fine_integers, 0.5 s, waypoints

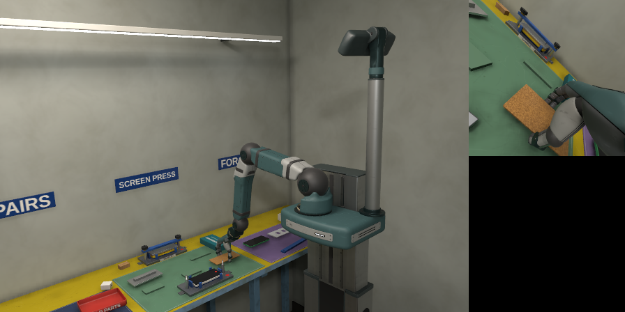R 77 -542 16, 0 -2 -100, 1 -100 2, 66, tips 15 7 124, 21 88 125, 4 88 125. Base. Camera 1147 866 871, -62 -76 -19, -77 64 -4
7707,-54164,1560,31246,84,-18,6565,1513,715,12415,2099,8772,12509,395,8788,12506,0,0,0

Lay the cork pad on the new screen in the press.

7642,-54170,4031,31246,99,2,5065,1524,1340,12417,2097,8419,12512,422,8582,12503,6,0,2
